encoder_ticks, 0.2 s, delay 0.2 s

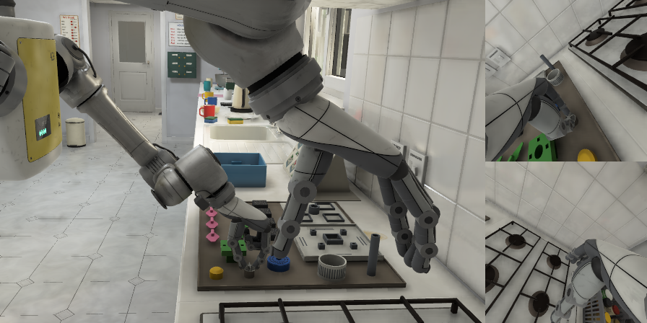R joints 66 108 -70 101 -88 49 -155, 547 -526 302, 0 0 -100, 98 -18 0, 104, tips 9 -10 133, 25 112 135, 6 113 135, -11 113 131. L joints 39 13 -67 109 5 -99 77, 533 -67 40, 0 -1 -100, -100 4 0, 3, tips 16 -37 133, 17 -65 135, 7 -47 76, -11 -44 68. Torso joints 850. Base. Camera 397 -886 479, 13 96 -25, 99 -13 3
2798,3280,1255,3200,1041,2600,289,104,9,-10,133,25,112,135,6,113,135,-11,113,131,2496,2196,1288,3286,2105,925,2926,3,16,-37,133,17,-65,135,7,-47,76,-11,-44,68,850,0,0,2048

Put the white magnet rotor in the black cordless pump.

2798,3280,1255,3200,1041,2600,289,104,9,-10,133,25,112,135,7,113,135,-11,113,131,2497,2196,1290,3291,2106,918,2925,0,17,-50,128,19,-51,130,7,-48,71,-11,-45,63,850,0,0,2048
